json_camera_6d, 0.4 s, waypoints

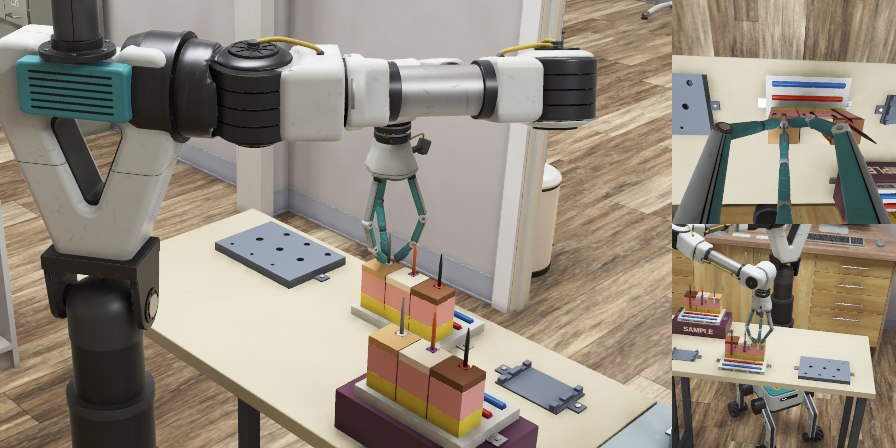R 89 49 1753, -1 91 41, 28 39 -87, 16, tips 0 -14 200, 13 7 200, -12 8 200. Base. Camera 902, 3 -90 -42
{"arm": {"position": [0.089, 0.049, 1.753], "rotation": [0.959, -0.111, 0.262, 0.284, 0.393, -0.875], "gripper": 0.016, "thumb": [0.000, -0.014, 0.200], "index": [0.013, 0.007, 0.200], "middle": [-0.012, 0.008, 0.200]}, "base": [0.000, 0.000, 0.000]}

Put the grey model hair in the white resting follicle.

{"arm": {"position": [0.090, -0.011, 1.722], "rotation": [0.959, -0.110, 0.263, 0.285, 0.385, -0.878], "gripper": 0.016, "thumb": [0.000, -0.014, 0.200], "index": [0.013, 0.007, 0.200], "middle": [-0.012, 0.008, 0.200]}, "base": [0.000, 0.000, 0.000]}
